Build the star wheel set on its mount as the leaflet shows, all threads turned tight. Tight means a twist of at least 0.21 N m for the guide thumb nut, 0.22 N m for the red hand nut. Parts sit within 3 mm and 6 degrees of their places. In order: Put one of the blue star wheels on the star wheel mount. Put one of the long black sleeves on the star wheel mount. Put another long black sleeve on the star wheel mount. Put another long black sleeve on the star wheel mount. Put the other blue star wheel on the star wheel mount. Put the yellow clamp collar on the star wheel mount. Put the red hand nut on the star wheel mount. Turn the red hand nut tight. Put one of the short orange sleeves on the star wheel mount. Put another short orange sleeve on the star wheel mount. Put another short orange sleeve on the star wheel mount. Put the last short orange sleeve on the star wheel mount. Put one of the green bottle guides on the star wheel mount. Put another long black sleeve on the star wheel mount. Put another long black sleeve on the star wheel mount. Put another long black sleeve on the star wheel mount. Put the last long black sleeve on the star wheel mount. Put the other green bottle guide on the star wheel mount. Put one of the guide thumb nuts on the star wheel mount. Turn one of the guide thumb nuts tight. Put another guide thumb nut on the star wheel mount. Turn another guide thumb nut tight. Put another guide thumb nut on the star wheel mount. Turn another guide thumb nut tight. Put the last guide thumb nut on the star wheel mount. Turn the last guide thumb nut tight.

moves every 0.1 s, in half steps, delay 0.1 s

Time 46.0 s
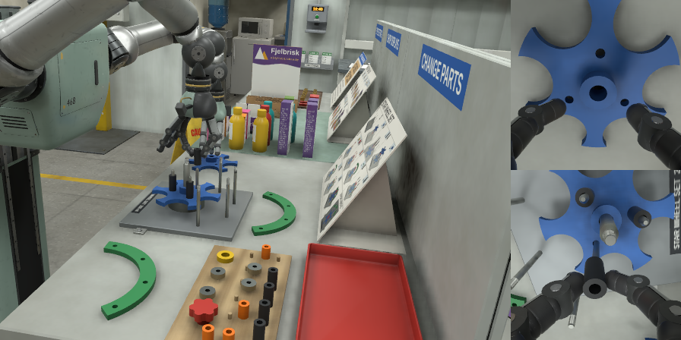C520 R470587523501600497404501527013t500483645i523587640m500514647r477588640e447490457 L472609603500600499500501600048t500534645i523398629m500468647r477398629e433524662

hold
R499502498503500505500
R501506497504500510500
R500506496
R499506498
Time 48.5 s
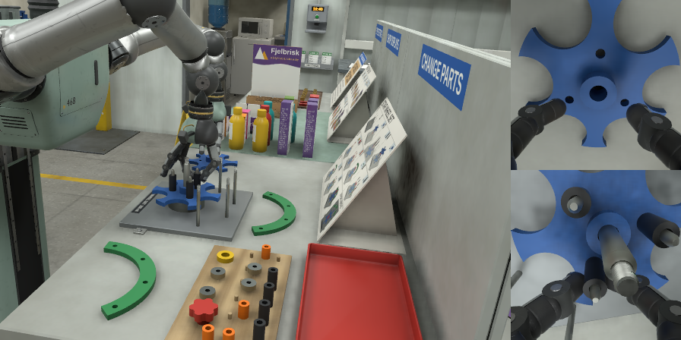C520 R470603523496600498404497527013t500483645i523579645m500514646r477589640e453500458 L472609603500600499500501600048t500534645i523398629m500468647r477398629e432524662

Rt500499500r500500501
Rt500499500m500501500r500501500
Rt500497500m500503500
Rt500495500i500508496m500505500r500504497
R497498499t500496500i500515492r500508494
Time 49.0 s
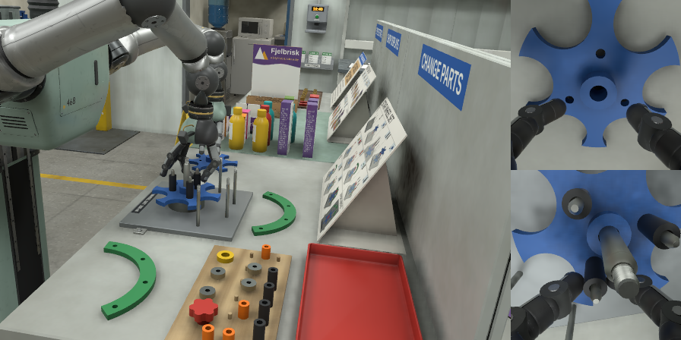C520 R470603523496600499404497527017t500481645i523580644m500516647r477590640e453500457 L472609603500600499500501600048t500534645i523398629m500468647r477398629e432524662

Ri500516490r500508494
Ri500512491r500508494
Ri500505496r500506495
hold
Ri500504497r500503497
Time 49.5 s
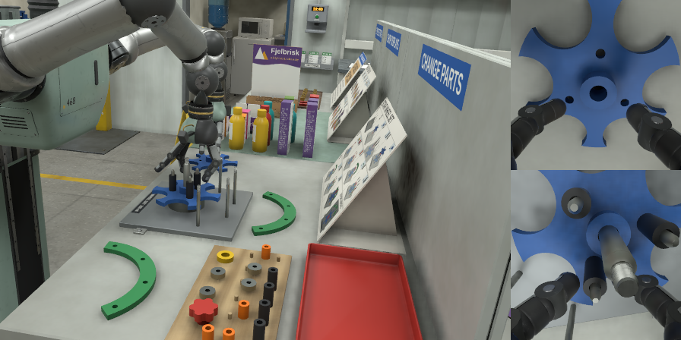C520 R470603523496600499404497527025t500477645i523596635m500520647r477599632e453500458 L472609603500600499500501600048t500534645i523398629m500468647r477398629e433524662

Ri500504496
R497494499i500504496r500502498 L497500499
R497470499r500504497e488478500 L496512500500498500500
R495442496t500499500m500502500 L495524503500496500500
R485426483t500495500m500505500r500502498 L495528503
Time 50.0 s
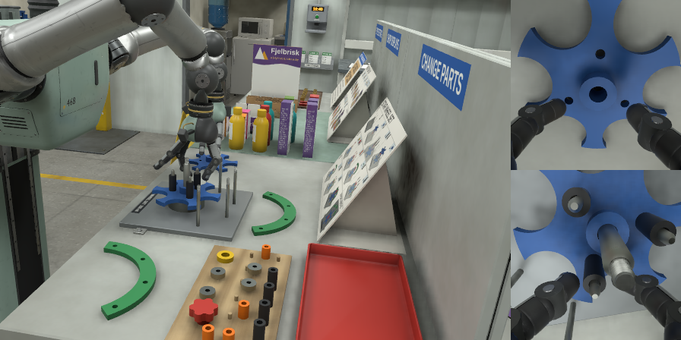C520 R470600523496600499404497527025t500477645i523598633m500521647r477601631e452498457 L472610603500600499499501600048t500534645i523398629m500468647r477398629e432525662

R476424465t500492500m500508500 L496526500t500499500m500502500
R481442436502500499500t500492500m500508500 L498520497t500495500m500506500
R492466411t500494500 L498512497t500492500m500509500
R507492397e468494421 Lt500489500m500506500
R517508398500500500500 L499500498t500495500m500506500
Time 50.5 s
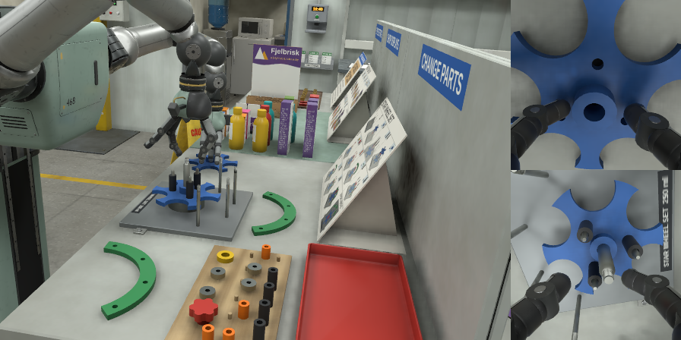C520 R467584511497600500404498527042t500470645i523598633m500529647r477603629e443490443 L472617604500600499498501600040t500531645i523398629m500473647r477398629e433527662

R526520401 Lt500495500
R530528404 L497500499t500497499i500500501m500508498
R532532407499500498500 Lt500492498i500502502m500516495r500503503
R535536408 Lt500488496i500506505m500522492r500507505
R536540410e487526461 Li500506505m500520492r500507505
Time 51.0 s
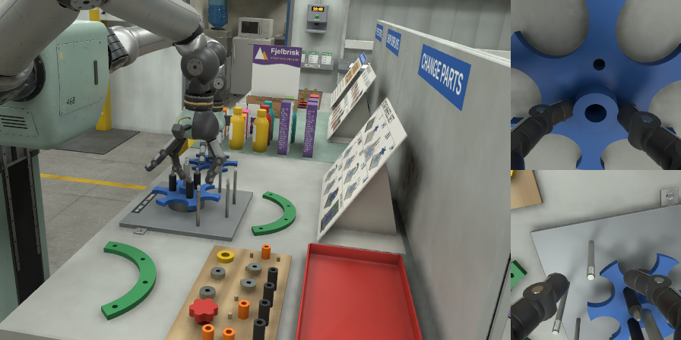C520 R474590484498600500404498527044t500468645i523598633m500530647r477603629e437494424 L472617604500600499498501600031t500525645i523398629m500476647r477398630e433527662

R536544414e491526466 Lt500487496i500506505m500521493r500506505
R538542425501500497500e496528474 Li500506505r500507504
R538542432e500528481 Li500507505r500507504
R535540443 Lt500489497i500507504m500518494r500507504
R532536457 Lt500493498i500507504m500512496r500507504
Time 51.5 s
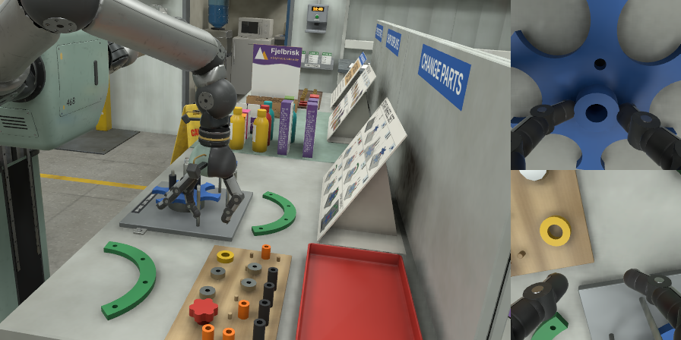C520 R485602462498600500404498527045t500468645i523598633m500530647r477603629e434502415 L472617604500600499498501600030t500525645i523407637m500477647r477410639e433527662

R527530471 Lt500494498i500507504m500510497
R523526484 Li500507504r500506503
R511514495 Li500507504r500505503
Lr500503502
R497498499
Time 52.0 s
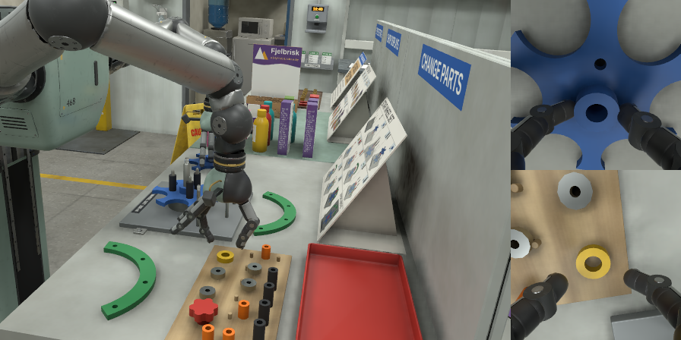C520 R492610455499600500404499527045t500468645i523598633m500530647r477603629e437507415 L472617604500600499498501600031t500526645i523418643m500477647r477419643e433527662

hold
L497496499
L497480499
L499460494
L497446476502502499500e514464489
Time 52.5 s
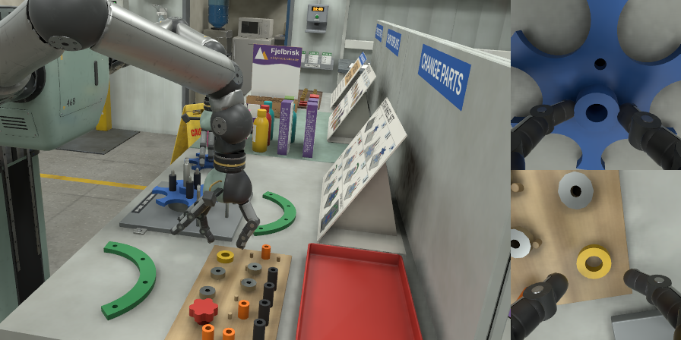C520 R492610455499600500404499527045t500468645i523598633m500530647r477603629e437507415 L472615604500600499498501600031t500526645i523420644m500477647r477420644e433527662

L493440455502504499500m500511497e531450474
L491442433500504500500t500492498m500513496r500501500e542442462
L492444415500504500500t500490497i500501500m500515495e554434447
L491448409500506500500t500489497m500517494r500501501e557432436
L490452405498506501500t500488497i500501500m500519494e554434428
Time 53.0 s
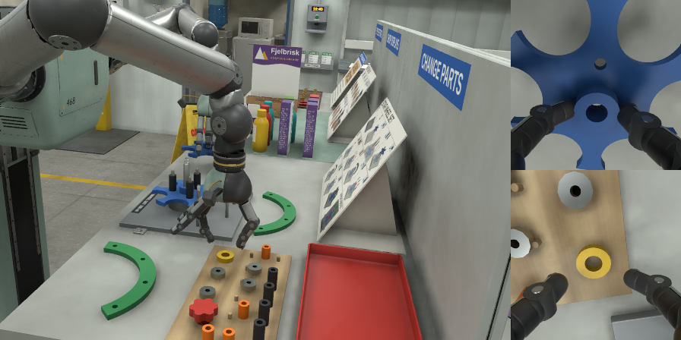C520 R492610455499600500404499527045t500468645i523598633m500530647r477603629e437506415 L471601590501600499501501600031t500526645i523421645m500477647r477421644e441514654

L489456403498506501500t500486496m500520493r500501501e546430419
L490456400498506501500r500501500e539424412
L490460400500506500500r500500499e537436411
L490462400498506501500t500487496e535452412
L491466399498506501500r500501500e531460410
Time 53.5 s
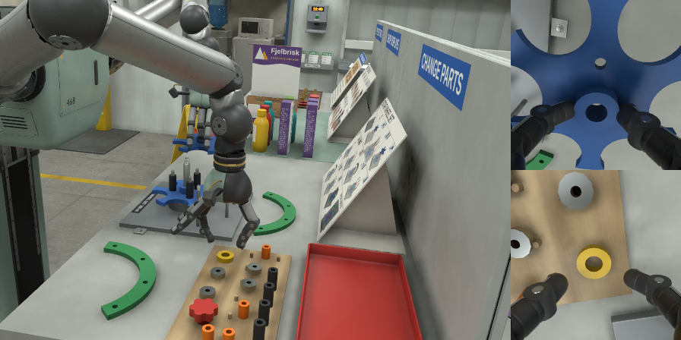C520 R492610455499600500404499527045t500468645i523598633m500530647r477603629e437506415 L469589564500600500507500600030t500525645i523422645m500477647r477422645e453495632

L493468401498506501500e527466410
L489468399498506501500
L488468397
L490476405499504498500
L492480411499506498500e509484416
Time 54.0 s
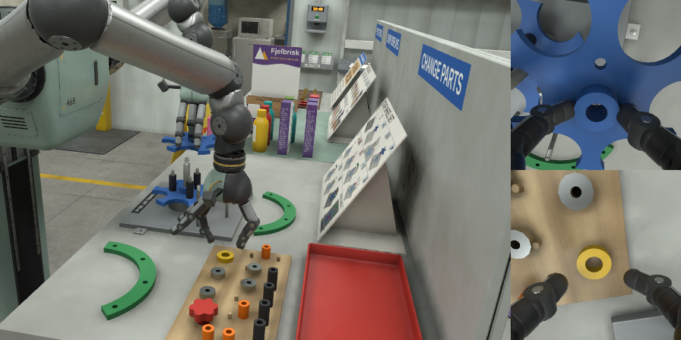C520 R492610455499600500404499527045t500468645i523598633m500530647r477603629e437506415 L467580536499600499512501599030t500525645i523422645m500478647r477423645e460485607

L492486423498506501500e504488427
L492492439498504501500
L495506458
L497516476
L496514490
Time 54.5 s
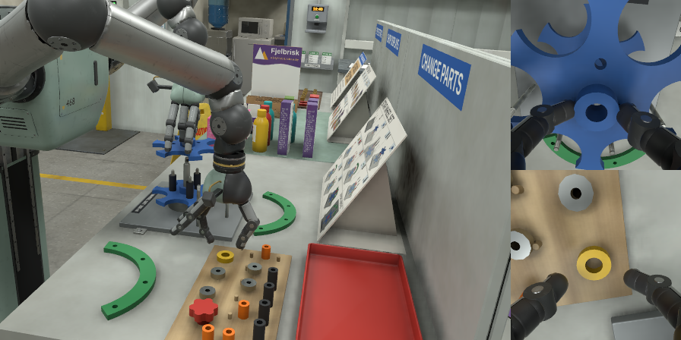C520 R492610455499600500404499527045t500468645i523598633m500530647r477603629e437506415 L465578516499600499516501599030t500525645i523422645m500478647r477423645e462483589

L497504499499502498500
hold
hold
hold
hold
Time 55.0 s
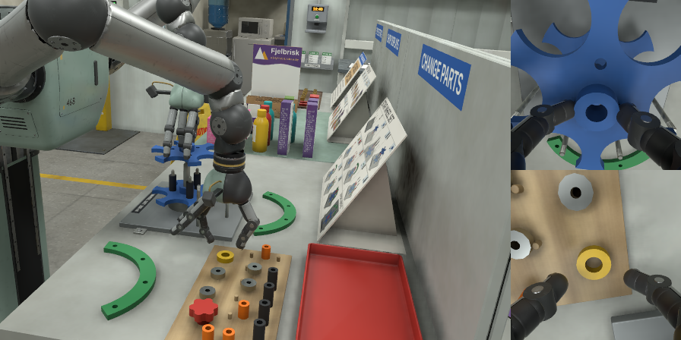C520 R492610455499600500404499527045t500468645i523598633m500530647r477603629e437506415 L465580515500600499517501599030t500525645i523422645m500478647r477423645e462484587

L499498506
hold
hold
hold
L498504501500498500500
L498510501498498501500
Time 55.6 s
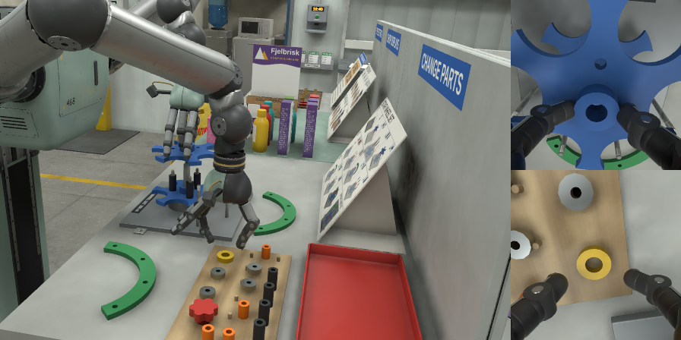C520 R492610455499600500404499527045t500468645i523598633m500530647r477603629e437506415 L465580515500600499517501599030t500525645i523422645m500478647r477423645e462484587

L497518502
L498524504
L498528504
L498526501
L498522501
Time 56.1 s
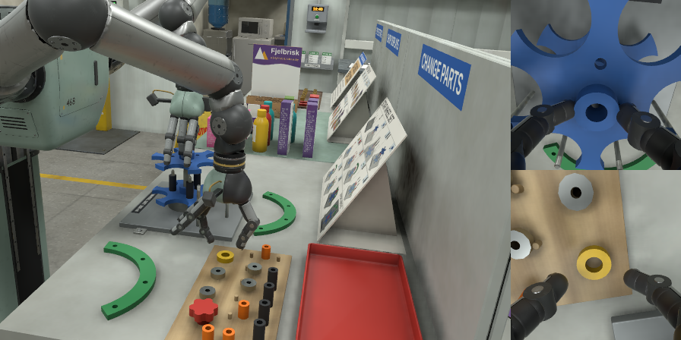C520 R492610455499600500404499527045t500468645i523598633m500530647r477603629e437506415 L465586515499600498516502599030t500525645i523422645m500478647r477423645e465487587

L498520501
L498514501
L497512502
L498510504e501502494
L499508503
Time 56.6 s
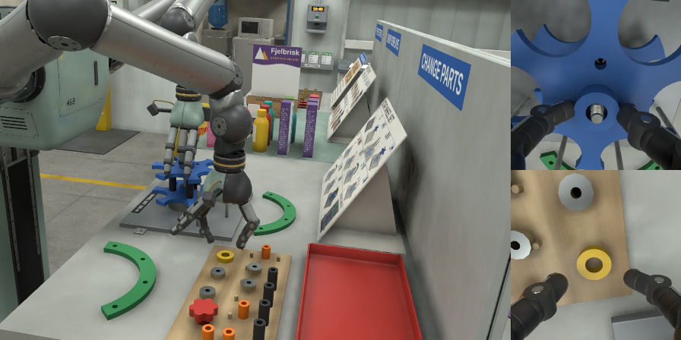C520 R492610455499600500404499527045t500468645i523598633m500530647r477603629e437506415 L465591515499600498516502599030t500525645i523422645m500478647r477423645e467490585

L498504501499500498500
hold
hold
hold
L498504501
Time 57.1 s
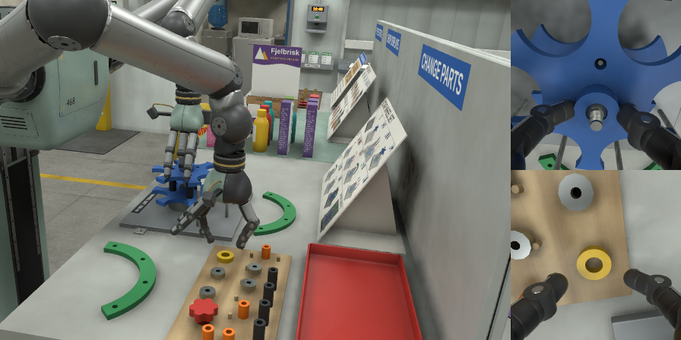C520 R492610455499600500404499527045t500468645i523598633m500530647r477603629e437506415 L465593515500600498516502599030t500525645i523422645m500478647r477423645e467490585

L498512501t500490497m500515495
L497510502t500497499m500505499
Lt500501500m500499500
hold
Lt500501500
Lt500501500m500499500
Lt500503500i500498499m500497500r500498499
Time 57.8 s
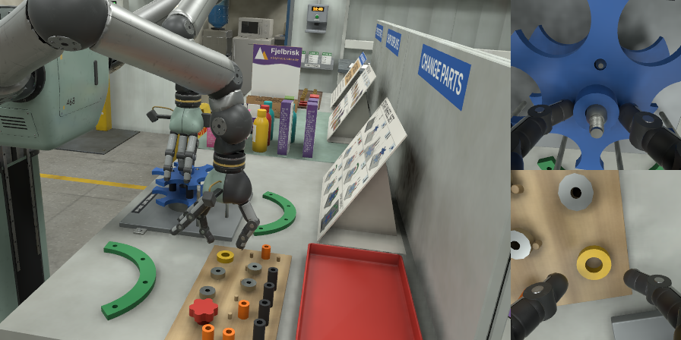C520 R492610455499600500404499527045t500468645i523598633m500530647r477603629e437506415 L465595515500600498516502599034t500527645i523422645m500475647r477423645e468491584

Lt500506500i500491495m500494500r500491495
Li500484491r500486493
Lt500502500i500484490m500497500r500482489
Li500489493r500486491
Li500492494r500490493
Li500494495r500493495
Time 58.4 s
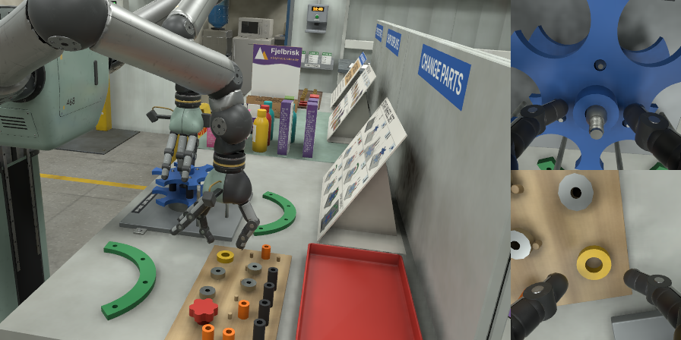C520 R492610455499600500404499527045t500468645i523598633m500530647r477603629e437506415 L465595515500600498516502599044t500532645i523405635m500470647r477405635e468491584

Li500495496
hold
R498500501 L498494501r500499499
R500510500e508518497 L498470501
R502522499e510532494 L501444506t500499500m500502499
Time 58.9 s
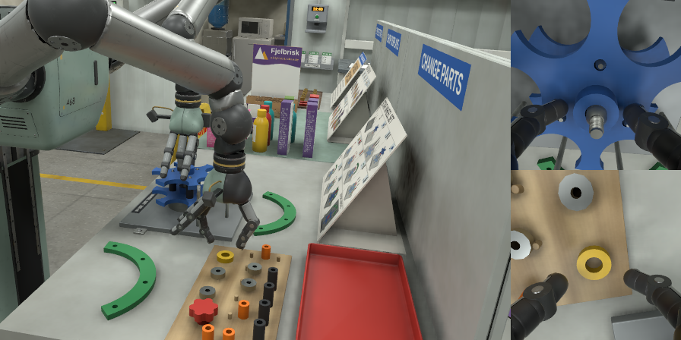C520 R492610455499600500404499527045t500468645i523598633m500530647r477603629e437506415 L465594515500600498516502599044t500532645i523398629m500470647r477399631e468491584

R500526500e511532495 L516436523t500497500m500505499r500499499
R498524501e509522499 L532444544t500499500m500501500r500498498
R499520503e508514502 L550462565t500497500m500504500r500499499
R499516503 L561480580t500500501m500499500r500497497
L566490586t500501500m500499500
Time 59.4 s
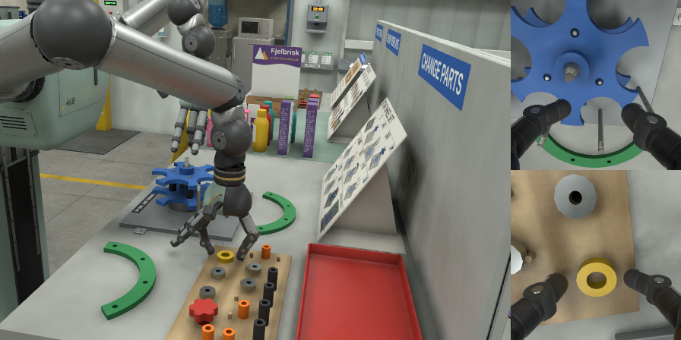C520 R492616454499600500404499527045t500468645i523598633m500530647r477603629e439513414 L472581523500600498516502599040t500530645i523398629m500473646r477399631e463485596

L566494586t500501500r500497497e488508560
L565496582e487506551
L565496582r500497497e488508545
Rt500499500 L563500583e489512540
L564500580e492512533
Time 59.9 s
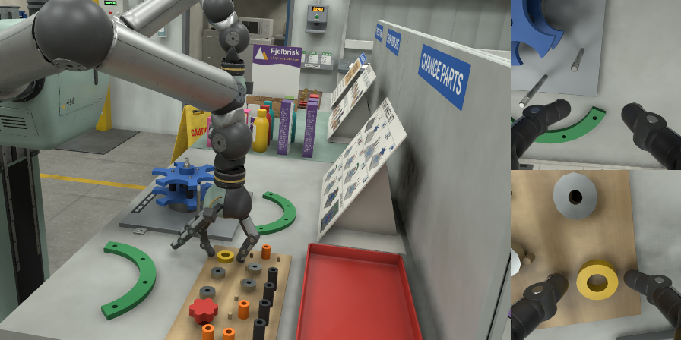C520 R493617455499600500404499527044t500468645i523598633m500530647r477603629e439513414 L490580547500600498516502599041t500530645i523398629m500472646r477400631e459487613

L563498579e494510528
L557498573
L548500562
L540502553
Rt500499501 L530502540
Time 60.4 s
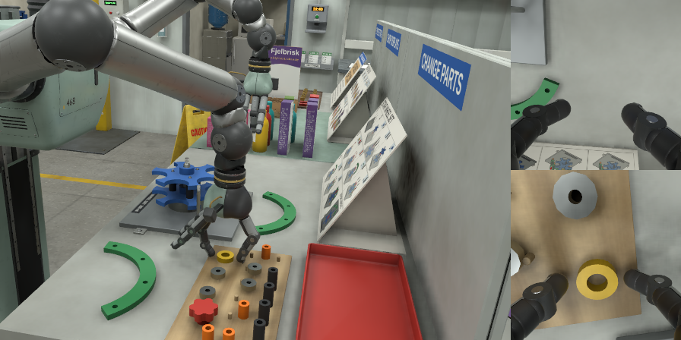C520 R493617455499600500404499527044t500468645i523598633m500530647r477603629e439513414 L507580567500600498516502599041t500530645i523398629m500472646r477400631e457490622

L523500530
L513498518
hold
R498502501500500500500t500498500
hold
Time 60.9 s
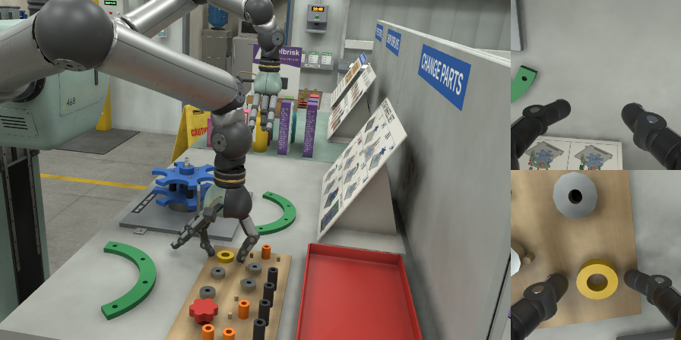C520 R493617455499600500404499527044t500468645i523598633m500530647r477603629e439513414 L512581574500600498516502599041t500530645i523398629m500472646r477400631e457491623

hold
hold
hold
L498498497
hold
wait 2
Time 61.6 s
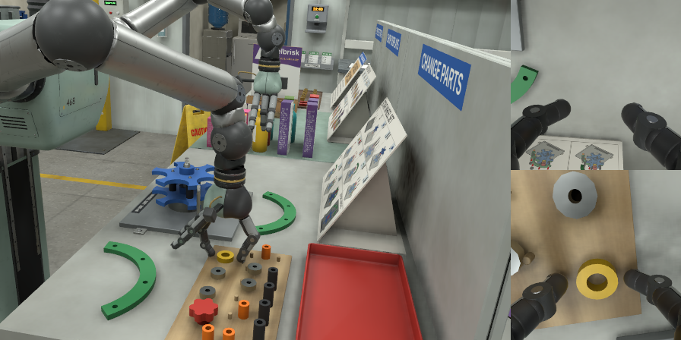C520 R493617455499600500404499527045t500468645i523598633m500530647r477603629e439513414 L512580574500600498516502599041t500530645i523398629m500472646r477400631e457491623

R498500501t500503500m500497500
R497498499t500505500m500495500
hold
Rt500505500m500495500
Rt500505500m500495500
Rt500505500
R498500501i500504497m500495499r500499501
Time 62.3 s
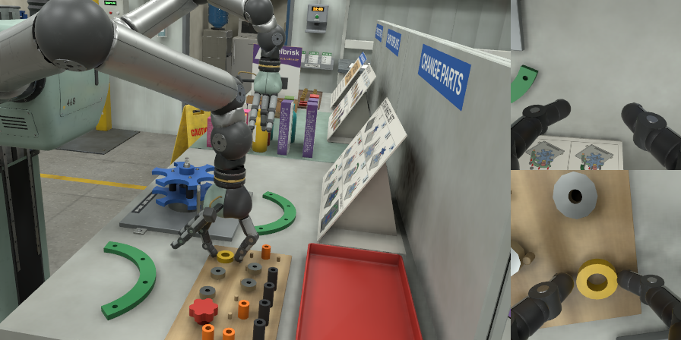C520 R493617455499600500404499527033t500473645i523598633m500524647r477603629e439513414 L512580574500600498516502599041t500530645i523398629m500472646r477400631e457491623

Rt500506498i500501500m500490497r500494505
Rt500506498i500496503m500490497
Rt500507498i500492506r500494505
Ri500493505r500494505
Ri500496503r500494505
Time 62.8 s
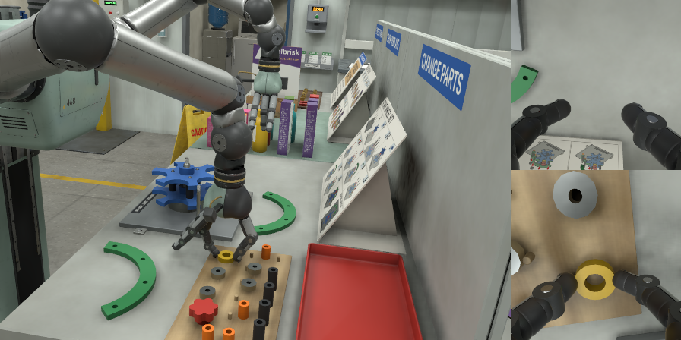C520 R493617455499600500404499527027t500476644i523594637m500521646r477597634e439513414 L512580574500600498516502599041t500530645i523398629m500472646r477400631e457491623

R497484499r500493505
R497460502i500501499r500494504
R495436510
R487422525r500496502
R479418542i500497502r500496502e492454517
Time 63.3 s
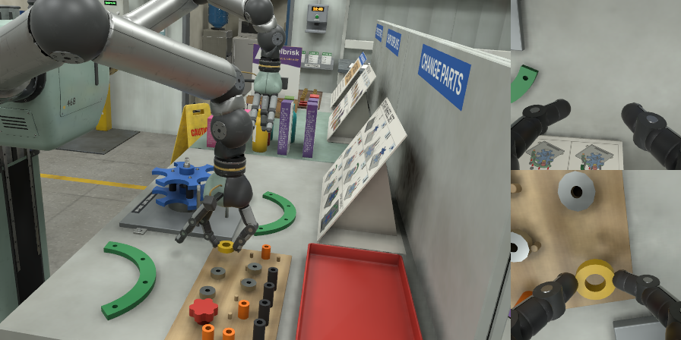C520 R492610456499600500404499527027t500476644i523588640m500521646r477589640e437509414 L512580573500600498516502599041t500530645i523398629m500472646r477400631e457491623

R470422561i500496503r500496502e497454525
R463430577i500496502r500496502e502456534 L498500501
R458442585i500500499r500496502e501448547
R456448589i500503498r500496502e504450552
R454456590e509464549
